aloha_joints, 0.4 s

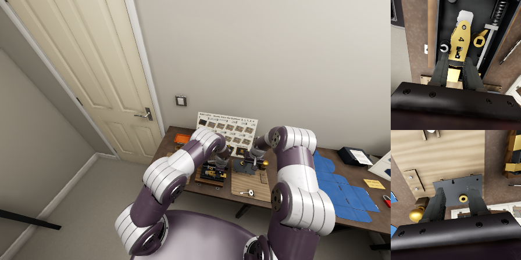R joints 3 39 24 84 0 32 -5, 496 -214 1021, 1 0 -100, -2 100 0, 42. L joints -31 46 29 76 0 29 -58, 439 -38 969, 0 0 -100, 100 1 0, 29. Torso joints 869. Base. Camera 23 16 1748, 69 16 -70, 22 -98 0
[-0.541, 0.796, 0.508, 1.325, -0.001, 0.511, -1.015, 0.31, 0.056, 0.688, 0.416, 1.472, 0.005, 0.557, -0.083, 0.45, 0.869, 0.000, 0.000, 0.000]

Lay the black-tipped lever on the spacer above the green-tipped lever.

[-0.542, 0.798, 0.509, 1.325, -0.003, 0.508, -1.013, 0.22, 0.056, 0.688, 0.416, 1.472, 0.005, 0.556, -0.083, 0.45, 0.869, 0.000, 0.000, 0.000]
